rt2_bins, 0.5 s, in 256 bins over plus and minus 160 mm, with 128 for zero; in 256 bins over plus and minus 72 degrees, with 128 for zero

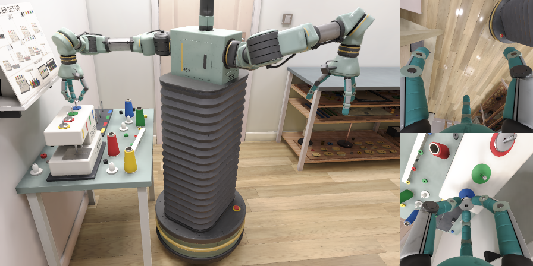R 456 -378 260, 1 0 -100, 64 -77 1, 24, tips 0 -20 146, 18 10 147, -17 10 147. L 164 587 378, 0 0 -100, 0 -100 0, 142, tips 0 82 147, 71 -41 147, -71 -41 147. Base. Camera 1150 662 698, -76 -46 -46, -53 85 3

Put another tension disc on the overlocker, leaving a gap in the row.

0 128 128 122 128 128 128 239 128 128 128 128 128 128 128 127 128 128 128 128 128 128 128 0 128 128 128 128 128 128 128 128 128 128 128 128
